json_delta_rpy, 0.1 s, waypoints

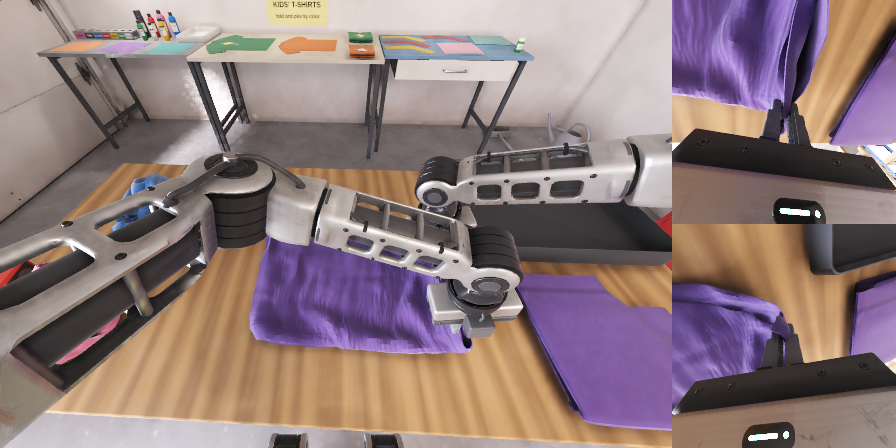R 420 -221 78, -1 -31 -95, -3 -95 31, 5. L 279 -217 77, 0 -23 -97, -2 -97 23, 10. Base. Head 0 48. Camera 119 0 518, 67 0 -74, 0 -100 0

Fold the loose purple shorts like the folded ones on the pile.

{"right": {"position": {"x": 1.0, "y": 10.7, "z": 21.1}, "rotation": {"roll": -2.9, "pitch": 0.1, "yaw": 0.1}, "grip": 0.04}, "left": {"position": {"x": 0.1, "y": 10.9, "z": 22.0}, "rotation": {"roll": 1.0, "pitch": 0.2, "yaw": 1.3}, "grip": 0.05}}
